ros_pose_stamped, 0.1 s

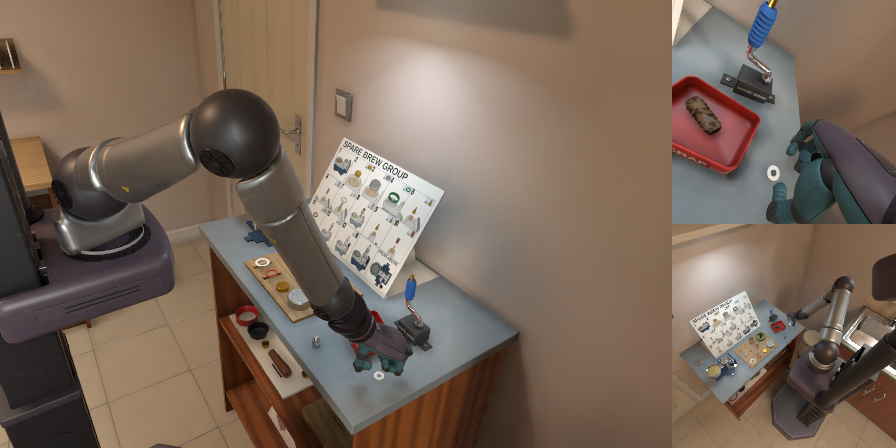R 448 -312 23, 0 1 -100, 91 -40 0, 23, tips 16 21 107, 16 73 108, 6 43 73, -10 40 65, -21 39 58. Base. Camera -29 -757 713, 53 69 -49, 81 -58 6
pose: {position: {x: 0.4481, y: -0.3118, z: 0.0233}, orientation: {x: -0.838, y: -0.546, z: -0.001, w: 0.003}}
gripper: {position: 0.0226}
thumb: {thumb_x: 0.0161, thumb_y: 0.0207, thumb_z: 0.1065}
index: {index_x: 0.0164, index_y: 0.0734, index_z: 0.1078}
middle: {middle_x: 0.0065, middle_y: 0.0433, middle_z: 0.0726}
ring: {ring_x: -0.0097, ring_y: 0.0405, ring_z: 0.0649}
little: {little_x: -0.0210, little_y: 0.0393, little_z: 0.0583}
base: {forward: 0.0000, left: 0.0000, turn_left: 0.000}

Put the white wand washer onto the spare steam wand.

pose: {position: {x: 0.4482, y: -0.3116, z: 0.0200}, orientation: {x: -0.838, y: -0.545, z: 0.000, w: 0.001}}
gripper: {position: 0.0203}
thumb: {thumb_x: 0.0164, thumb_y: 0.0222, thumb_z: 0.1058}
index: {index_x: 0.0174, index_y: 0.0704, index_z: 0.1078}
middle: {middle_x: 0.0068, middle_y: 0.0432, middle_z: 0.0742}
ring: {ring_x: -0.0097, ring_y: 0.0408, ring_z: 0.0659}
little: {little_x: -0.0210, little_y: 0.0393, little_z: 0.0593}
base: {forward: -0.0001, left: 0.0001, turn_left: 0.000}
